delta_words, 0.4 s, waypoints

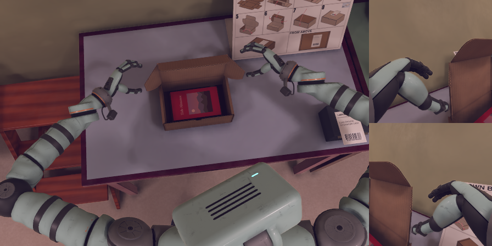R 170 887 488, -81 57 11, -26 -52 81, 63, tips 13 2 105, 18 77 106, 4 78 105. L -173 889 440, 77 57 30, -3 50 -87, 64, tips 13 -1 104, 18 -77 105, 4 -78 105. Base. Camera 1084, -3 95 31, 100 3 0

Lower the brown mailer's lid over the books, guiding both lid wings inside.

R left 24 up 1 away 23 tipaway 8 ccw 8 tipright 8 open 1t500500500i500500500m500500500 L right 19 up 4 away 33 tipaway 7 cw 9 tipleft 11 close 1i500499500 B500499500
